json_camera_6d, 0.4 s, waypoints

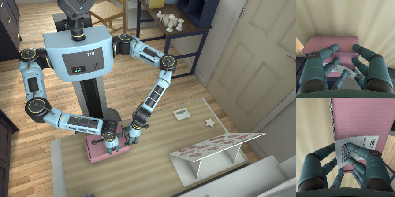R -198 254 1001, -12 55 83, -37 -80 47, 19, tips 19 -24 129, 19 12 127, -19 12 127, -19 -20 129. L -116 232 1047, -40 67 62, 39 74 -55, 30, tips 19 23 131, 19 -23 131, -19 -23 131, -19 23 131. Base. Camera 1051, 8 -63 -77
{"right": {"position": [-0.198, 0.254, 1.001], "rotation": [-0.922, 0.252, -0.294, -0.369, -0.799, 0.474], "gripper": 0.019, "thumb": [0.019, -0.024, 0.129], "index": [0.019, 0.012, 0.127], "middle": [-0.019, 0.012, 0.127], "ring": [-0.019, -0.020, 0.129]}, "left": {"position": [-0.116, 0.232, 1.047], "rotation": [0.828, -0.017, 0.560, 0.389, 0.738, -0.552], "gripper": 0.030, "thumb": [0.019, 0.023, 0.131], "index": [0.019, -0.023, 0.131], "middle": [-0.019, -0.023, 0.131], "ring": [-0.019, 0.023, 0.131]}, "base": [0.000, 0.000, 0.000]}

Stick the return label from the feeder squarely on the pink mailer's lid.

{"right": {"position": [-0.191, 0.265, 0.992], "rotation": [-0.922, 0.252, -0.294, -0.380, -0.737, 0.558], "gripper": 0.037, "thumb": [0.019, -0.027, 0.131], "index": [0.019, 0.027, 0.131], "middle": [-0.019, 0.031, 0.131], "ring": [-0.019, -0.033, 0.132]}, "left": {"position": [-0.116, 0.235, 1.052], "rotation": [0.835, -0.023, 0.549, 0.387, 0.734, -0.558], "gripper": 0.030, "thumb": [0.019, 0.023, 0.130], "index": [0.019, -0.023, 0.131], "middle": [-0.019, -0.031, 0.134], "ring": [-0.019, 0.023, 0.131]}, "base": [0.000, 0.000, 0.000]}
